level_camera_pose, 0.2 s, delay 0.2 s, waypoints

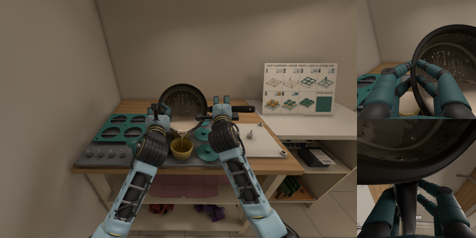R 173 262 504, 21 -2 98, -16 -99 1, 0, tips 19 -6 131, 19 7 131, -19 7 131, -19 -7 131. L -71 281 475, 0 -1 100, 100 0 0, 0, tips 19 6 131, 19 -6 130, -19 -6 130, -19 6 130. Base. Head 0 34. Camera 871, 0 57 82, 100 0 0
R543566376521498598484401501000t500500500i500500500m500500500r500500500 L482570369500499600600500500000t500500500i500500500m500500500r500500500 B500500500 E500500

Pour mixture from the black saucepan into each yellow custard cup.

R543566375522497598485401501001t500504499i500497498m500497498r500503498 L482570368500496600600500500000t501479489i499537469m499536471r499463469 B499501500
